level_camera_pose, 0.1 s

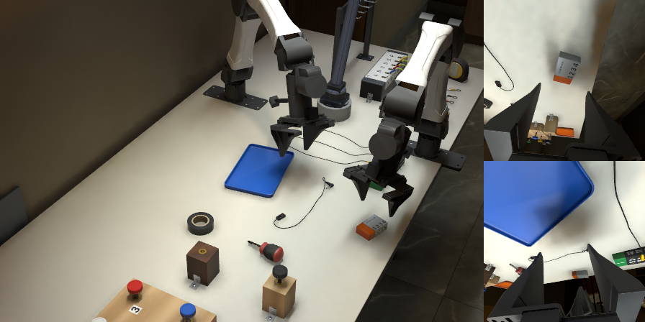R 130 953 1383, 11 92 -37, 82 12 56, 75. L 307 954 1164, -26 94 -22, 71 3 -70, 75. Camera 1030, 0 58 81, 100 0 0
R533738596511592463582512556075 L577738541474594478571503430075

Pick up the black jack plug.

R542740592512592464578514561075 L576739540474594478568502427075
